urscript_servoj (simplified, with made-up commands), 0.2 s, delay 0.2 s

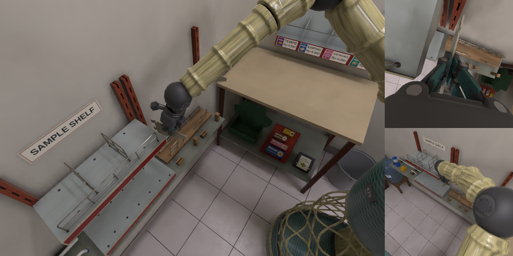R joints 132 13 35 89 -62 -50 71, 889 -86 317, 33 -10 -94, -30 -95 -1, 3. Torso joints 627. Base. Camera 617 352 951, 22 -58 -79, -96 -29 -6
servoj([2.2974, 0.2330, 0.6130, 1.5505, -1.0817, -0.8776, 1.2324])
rq_move(249)
set_torso([0.627])
set_base([0.000, 0.000, 0.0000])

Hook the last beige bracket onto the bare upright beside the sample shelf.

servoj([2.2843, 0.2191, 0.6090, 1.4896, -1.0553, -0.9056, 1.2285])
rq_move(255)
set_base([0.000, 0.000, 0.0001])
